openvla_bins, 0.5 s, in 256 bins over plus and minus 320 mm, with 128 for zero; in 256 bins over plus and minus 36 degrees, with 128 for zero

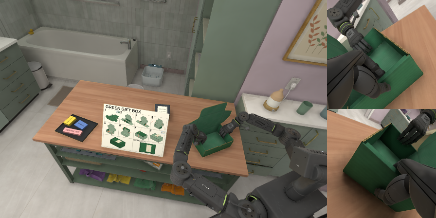R 451 202 1338, -14 72 68, -91 18 -38, 4, tips 13 35 102, 17 51 104, 3 52 104, -10 53 101, -23 53 91. L 251 233 1226, -1 70 71, -94 23 -24, 4, tips 12 -25 104, 17 -41 105, 3 -41 104, -11 -41 103, -24 -40 92. Base. Camera 1074, 8 -71 -70

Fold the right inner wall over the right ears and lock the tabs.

128 131 131 128 128 128 0 128 126 129 128 129 129 128 129 128 128 128 128 128 128 128 128 128 128 128 128 128 0 128 128 128 128 128 128 128 128 128 128 128 128 128 128 128 128 128 128
